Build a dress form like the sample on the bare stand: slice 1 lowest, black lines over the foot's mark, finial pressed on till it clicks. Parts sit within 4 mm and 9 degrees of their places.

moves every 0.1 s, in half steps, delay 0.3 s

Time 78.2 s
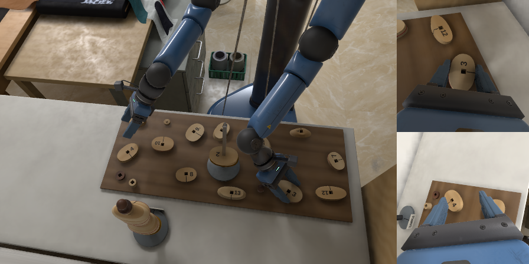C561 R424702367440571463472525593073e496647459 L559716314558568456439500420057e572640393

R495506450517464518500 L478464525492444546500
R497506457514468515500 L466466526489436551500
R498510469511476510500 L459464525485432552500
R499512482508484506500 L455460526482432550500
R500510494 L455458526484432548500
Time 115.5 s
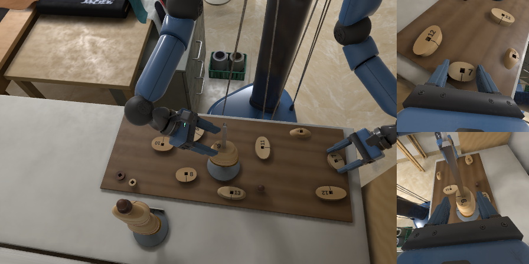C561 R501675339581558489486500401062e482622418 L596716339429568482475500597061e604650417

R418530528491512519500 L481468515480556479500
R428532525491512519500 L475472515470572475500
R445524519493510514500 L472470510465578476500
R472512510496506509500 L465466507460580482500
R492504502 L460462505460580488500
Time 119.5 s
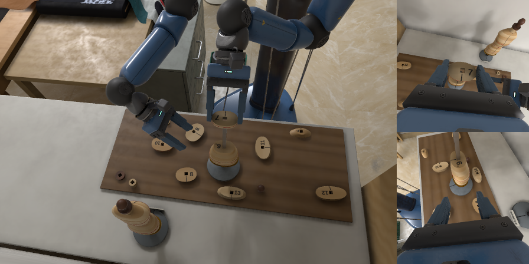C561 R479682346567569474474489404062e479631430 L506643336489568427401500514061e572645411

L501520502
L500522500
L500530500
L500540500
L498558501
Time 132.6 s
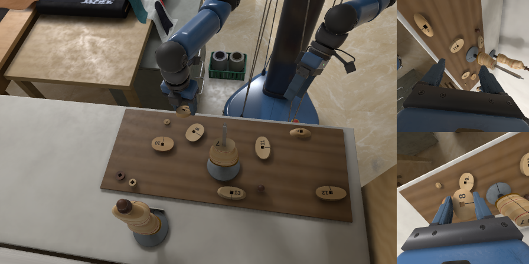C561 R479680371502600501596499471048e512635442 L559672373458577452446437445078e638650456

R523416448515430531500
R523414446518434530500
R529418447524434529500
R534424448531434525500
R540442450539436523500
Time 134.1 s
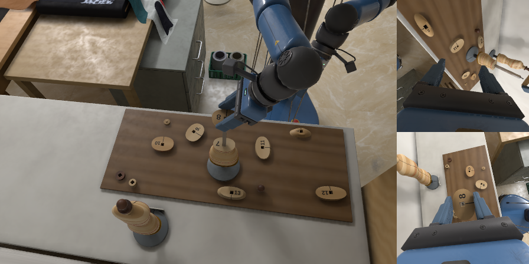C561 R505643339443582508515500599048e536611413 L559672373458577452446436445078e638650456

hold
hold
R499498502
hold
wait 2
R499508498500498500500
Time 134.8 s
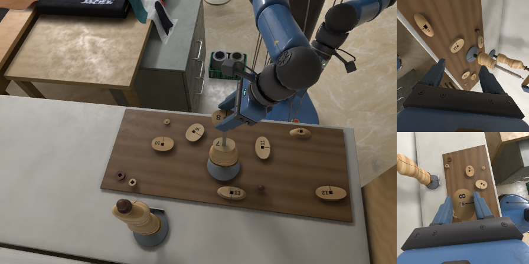C561 R504643339443582508515500599048e535611413 L559672373458577452446436445078e638650456

R499518498500496500500
R500520500
R500520500
R500526500
R501536502
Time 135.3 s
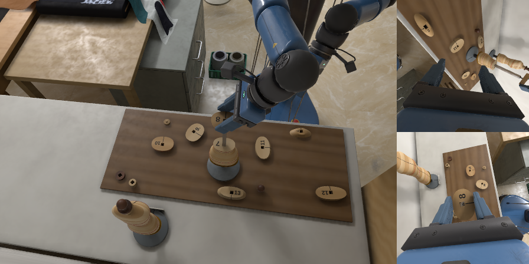C561 R504646339443582508513500599048e535611413 L559672373458577452446436445078e638650456

R500552500
R502566499
R502572499
R500572500
R500560500
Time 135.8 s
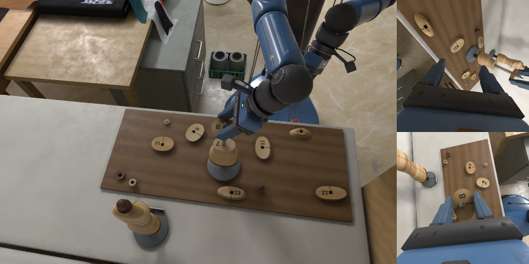C561 R504657339443582508513500599048e535613414 L559672374458577452446436445078e638650456

R500548500
R500534500
R500522500500500500518
R502510499
hold
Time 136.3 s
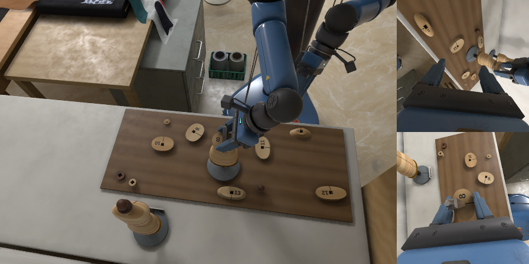C561 R504673339443582508513500599048e535612413 L559672374458577452446436445078e638650456

hold
hold
hold
R510486499
R522470498500498500500
R537460500498492499500
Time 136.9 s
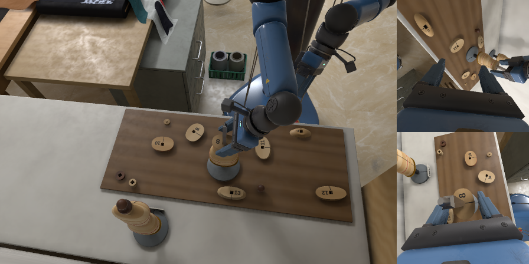C561 R504675339443582508513500599066e535610413 L559672374458577452446436445078e638650456

R545460506498486499500
R541474522497478497500
R531488537497470497507
R521500556499464496500
R512504575501462496500
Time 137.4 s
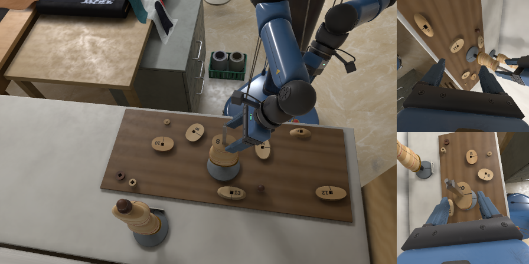C561 R512668339443582503507501600066e539616417 L559672373458577452446436445078e638650456

R496518584503460495500
R474536588507460494500
R454556576507464496500
R438572554506468498500
R428580532502468501500
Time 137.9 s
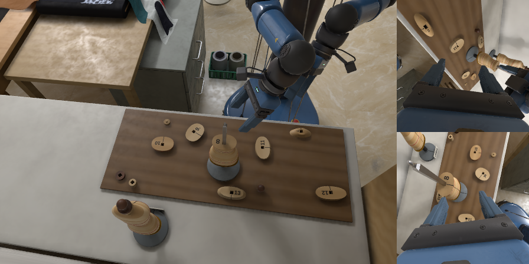C561 R516668355449585484474503597073e538638442 L559672373458577452446436445078e638650456

R422578519497464505500
R422570511494458510500
R426562503492454510500
R435556497492458508500
R446554492495468503500
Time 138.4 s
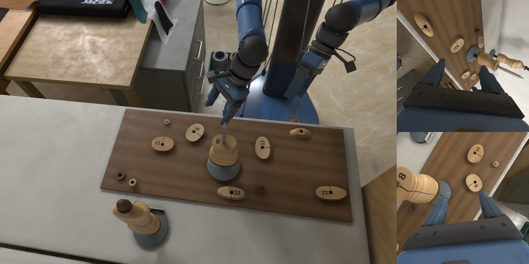C561 R499687369457586471443500582073e531647465 L559672374458577452446436445078e638650456

R460550490498478501500
R473542491498488501500
R486528495
R495510497499498498500
hold
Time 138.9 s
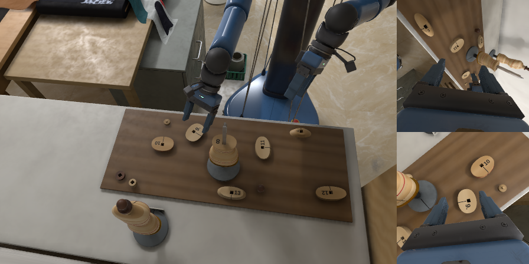C561 R483703368466582454419500559073e528648471 L559672374458577452446436445078e638650456

hold
R501500502
hold
R500502500
R500516500
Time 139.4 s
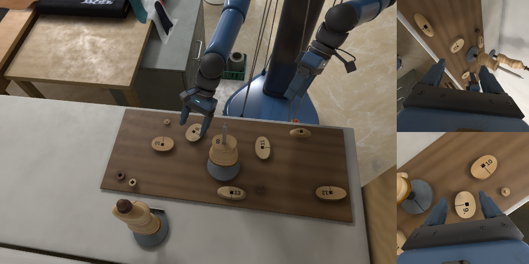C561 R481706367468582453418500557073e527648470 L559672374458577452446436445078e638650456

R500532500501502502500
R500540500
R500538500500500500473
R501528502
R501514502
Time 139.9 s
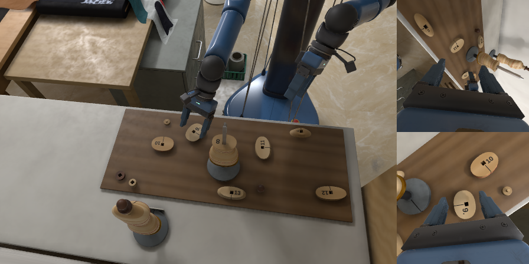C561 R481710367467582453418500557073e526648469 L559672374458577452446436445078e638650456

R500504500
hold
hold
hold
hold
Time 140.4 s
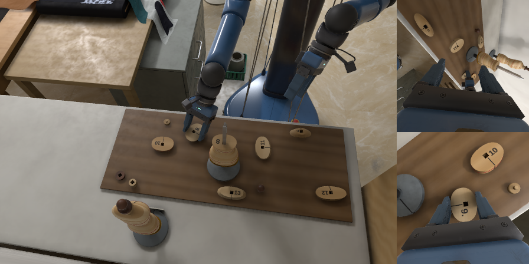C561 R481717367467582453418500557056e526648468 L559672374458577452446436445078e638650456

hold
R500480500
R499460498501504498500
R500456492513522486500
R500462484524542473500
R503458481526558464500
R508452483527570462500
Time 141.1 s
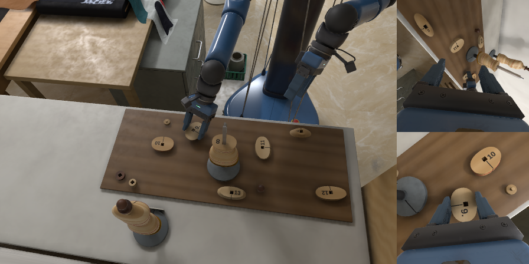C561 R481712367467582454419500558056e526648468 L559672374458577452446436445078e638650456

R516444490525576462500
R521438492521576463500
R521434494520578466500
R523432494518578466500
R523432492518576466500
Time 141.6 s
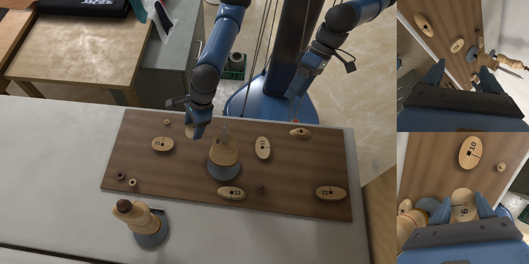C561 R482700363480597489463503593056e519639446 L559672373458577452446437445078e638650456

R522432490518576466500
R520432489520576468500
R517432485520576468500
R516432481520576466500
R511434480522574465500
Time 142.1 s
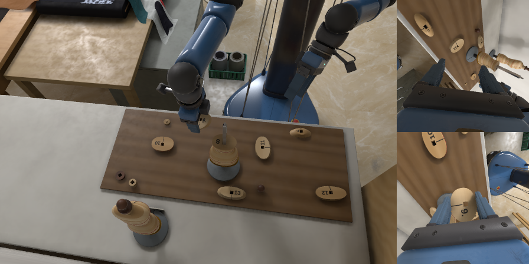C561 R489682361512599509533487593056e510626430 L559672374458577452446436445078e638650456

R508436477524572465500
R507438473526570466500
R509438471533568468500
R510438468537566469500
R513442470543564474500
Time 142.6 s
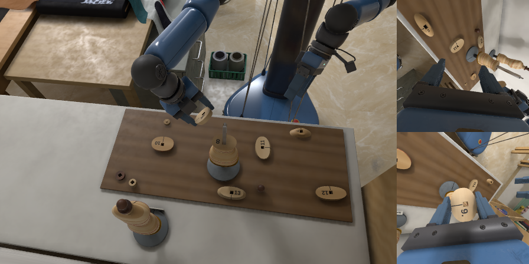C561 R492664356549587507576454546056e500614423 L559672374458577452446436445078e638650456

R515446471549560481500
R520454474555556487500
R527460478558552493500
R532468481558550501500
R531476483558550507500
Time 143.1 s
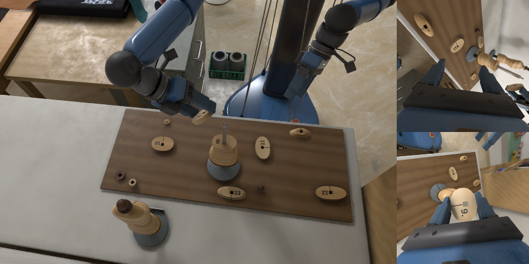C561 R495648347571571499568431475056e493601418 L559672373458577452446436445078e638650456

R529484484555552512500
R529492484550552516500
R527500486543554515500
R522504490537556515500
R518508491528552513500
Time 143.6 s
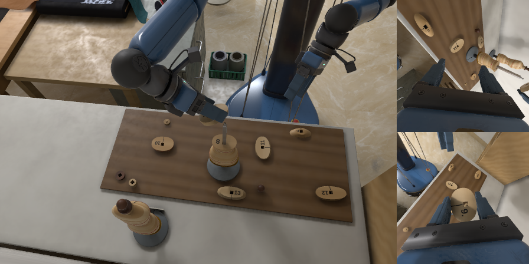C561 R503640342569573502541464416056e497596413 L559672373458577452446436445078e638650456

R513510494521546509500
R510512497514536505500
R506514498507524502500
R504510499502512501500
hold
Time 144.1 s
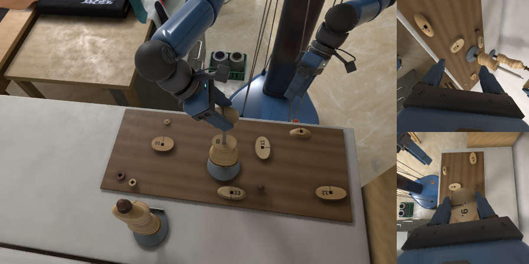C561 R509641339559581495497496400056e504605415 L559672373458577452446436445078e638650456

R500498500
hold
R500500500
R499508502
R499514502
R501518502
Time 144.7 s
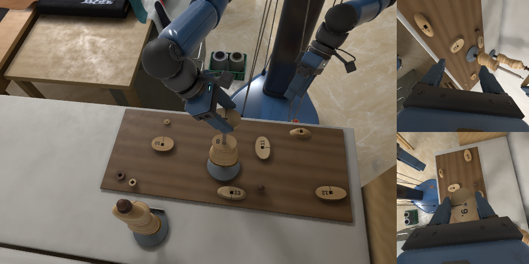C561 R510643338557582491485500401056e505609417 L559672373458577452446436445078e638650456

R500520500
R500524500
R500530500
R500544500
R500558500
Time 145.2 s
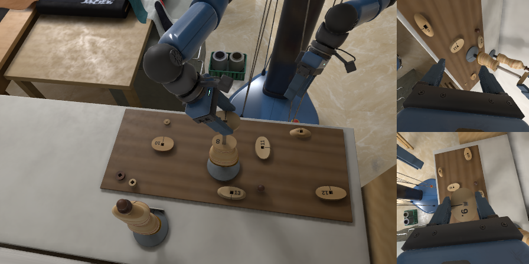C561 R510647339557582491486500401056e505610417 L559672374458577452446436445078e638650456

R500564500
R500564500
R500556500
R500544500
R500530500
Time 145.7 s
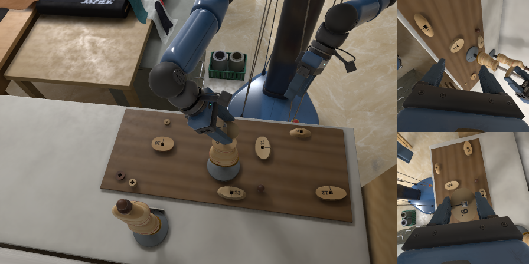C561 R510661339557582492486500401056e506611418 L559672374458577452446436445078e638650456

R500520500500502500517
hold
R498502501
hold
hold
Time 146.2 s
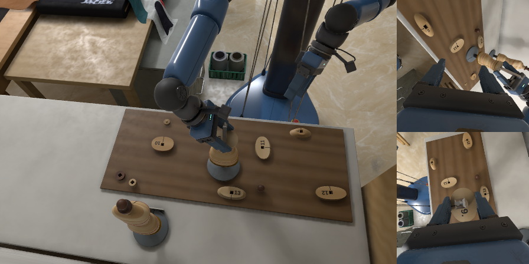C561 R510672339557582491485500401056e505609417 L559672374458577452446436445078e638650456

hold
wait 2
R488482501
R472466505500502500500
R450468513498514499500
R433484520497530497522
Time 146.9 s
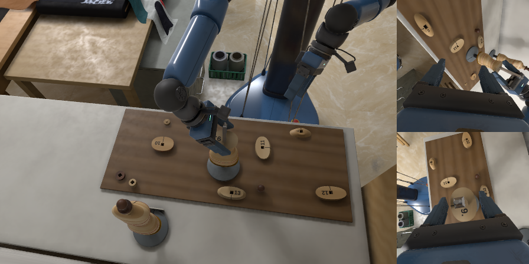C561 R509672339557582491485500401073e505609417 L559672374458577452446436445078e638650456

R424512525498552492500
R422540525501572487500
R423562523500578485500
R424570518499578488500
R423578521495574497500
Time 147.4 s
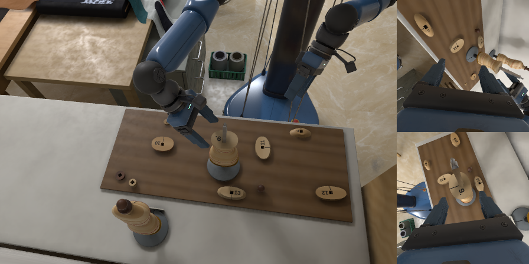C561 R495668342555580477462499407078e500618427 L559672373458577452446436445078e638650456

R420582526493572504500
R420578532489570507500
R421568536488566507500
R430560533486560504500
R441552526489552499500
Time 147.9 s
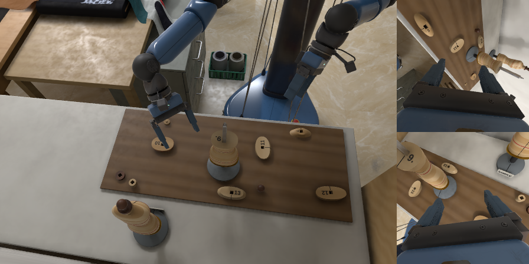C561 R473688348530575442410502455094e503634447 L559672373458577452446436445078e638650456

R457544518493538498500
R473536509495526497500
R489522505
R497506503
hold
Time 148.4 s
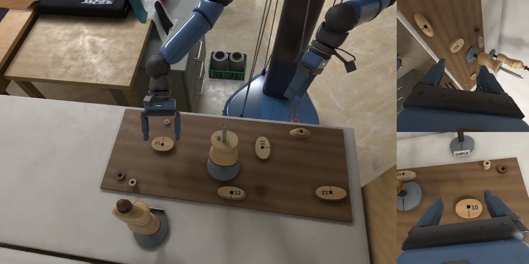C561 R455703356495569428400499506094e508641458 L559672374458577452446436445078e638650456

hold
R500518500500502500500
R500536500
R502540499
R500536500500500500474
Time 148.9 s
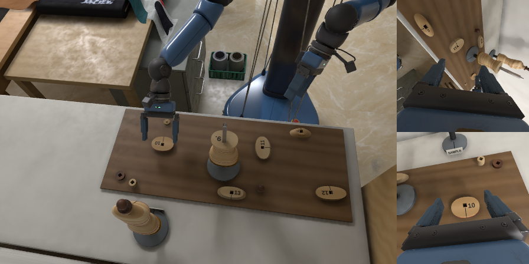C561 R454706357492568427401500511094e508641458 L559672374458577452446436445078e638650456

R501526502
R500512500
R500504500
hold
hold
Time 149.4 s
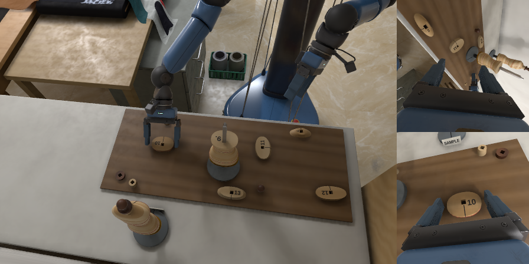C561 R454715357492568427401500512094e505639454 L559672373458577452446436445078e638650456

hold
hold
R500486500
R502472501501498502500
R509460504499488513500
R520452507500476523500
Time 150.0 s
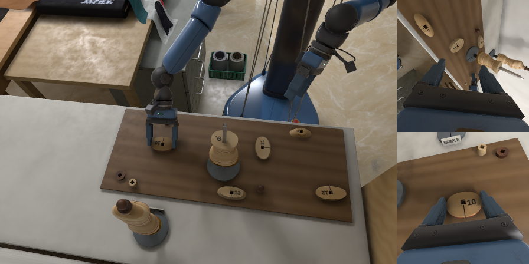C561 R454716357492568428401500512078e504639454 L559672374458577452446436445078e638650456

R537454513503462534500
R548462516505452542500
R548470516503454543500
R542476516502460539500
R533480514504466530500
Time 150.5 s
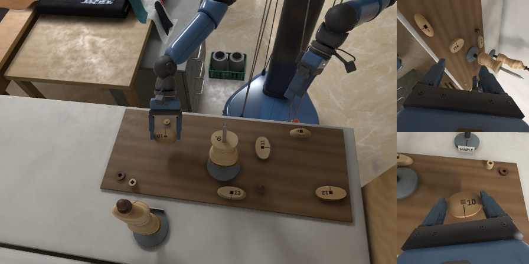C561 R460705359494568427403479489078e511643461 L559672374458577452446436445078e638650456

R524480512504474522500
R514488507501486512500
hold
hold
hold
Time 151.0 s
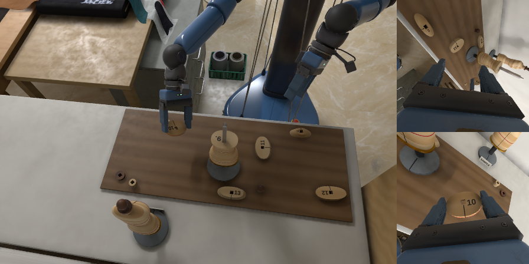C561 R469698363497569428421453459078e519647469 L559672374458577452446436445078e638650456

B501499500
B504497505
B511492513
B518486522
B525481531
B530477537
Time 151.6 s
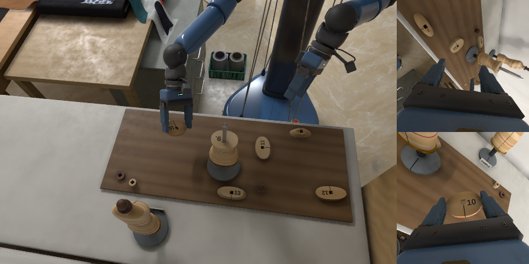C561 R470698362497569427422453459078e518647468 L559672373458577452446436445078e637650456

B533474541
B535474543
B535474544
B533476542
B529478537
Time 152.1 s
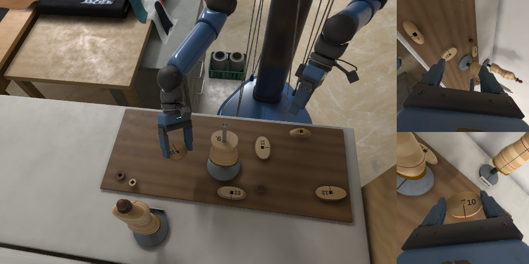C561 R471698338506569428428453450078e507647449 L559672359464577447453436439078e626650451

B523482530
B517486522
B510492513
hold
hold
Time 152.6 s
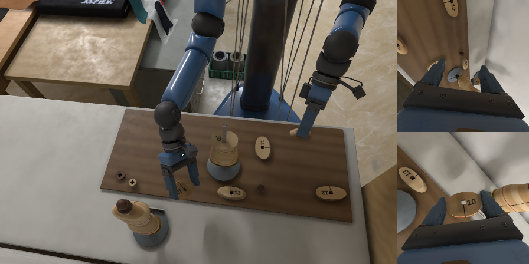C561 R478699309517569430436453439078e497647425 L562673343473577443463437432078e615650444

hold
hold
hold
hold
hold
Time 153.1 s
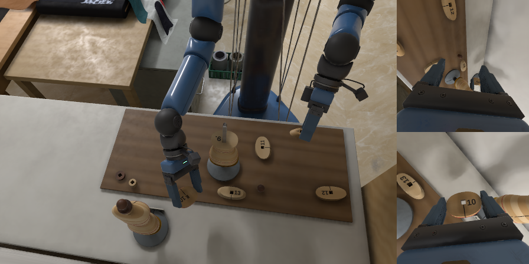C561 R480698305518569430437453438078e496647421 L563672342474577442464436432078e613650443

hold
hold
hold
R502492501497486513500 L502506491508486508500
R504484501493472529500 L504514482519468516500
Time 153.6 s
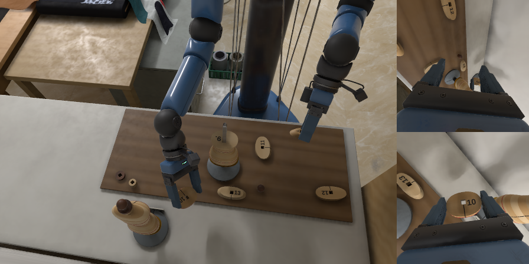C561 R479699305518569430437453438078e496647421 L562672341474577442464437432078e613650443

R500472500489462542500 L508516475526452520500
R494462500485454552500 L513514470531438523500
R490454503483448559500 L517510471533430522500
R487450506482448563500 L517506473533426522500
R488452507484448564500 L515506471533424522500
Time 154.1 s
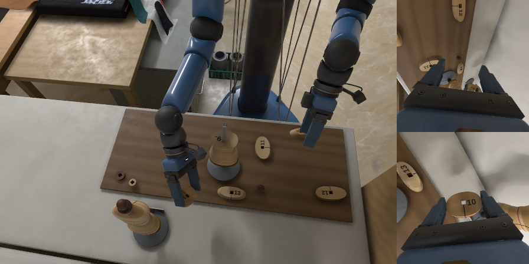C561 R480695305517569429460439431078e496647422 L563675338478581446487443419078e610650438

R490454509487448566500 L515508471533424524500
R496456509487448568500 L515506471535424524500
R503458512489448567500 L516506473535424522500
R510456514493446566500 L514504474534424520500
R515458517495444566500 L514502474534422518500
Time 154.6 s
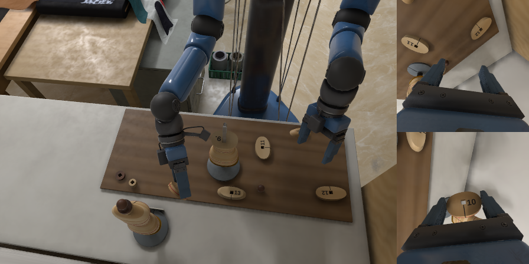C561 R477682307513567426536428441078e497648425 L568677330491593464556475421078e603648421

R519458518499442565500 L514498474533422516500
R522456519501442564500 L512498474533422516500
R524450520503438559500 L510500475534422518500
R525450524506436554500 L510498475534424518500
R524446529505434550500 L510496475531430516500
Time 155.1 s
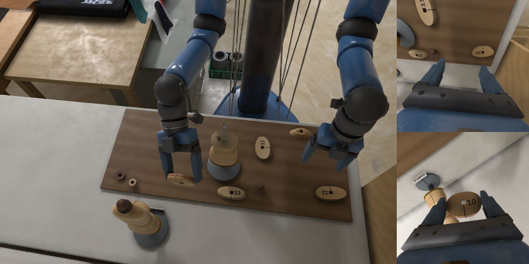C561 R480670311509568428593468481078e499649427 L572678322490599489598507479078e600641402

R523446531506430546500 L509492479528438513500
R520446534506428544500 L508490485525450508500
R519446538503428543500 L510488489519462503500
R517450539501428541500 L505492495511480501500
R514454538498426540500
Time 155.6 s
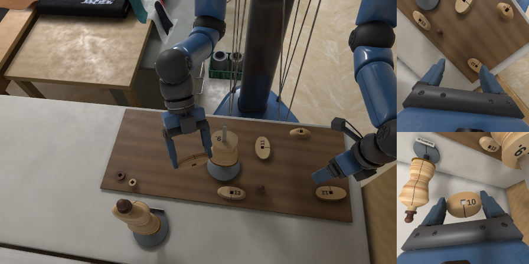C561 R486656318514577437589518541078e498648423 L574678315475597509585517549078e602633388

R514460536494426541500
R515468533491428544500
R519476526487430545500
R522484521485432545500
R525492516482434550500
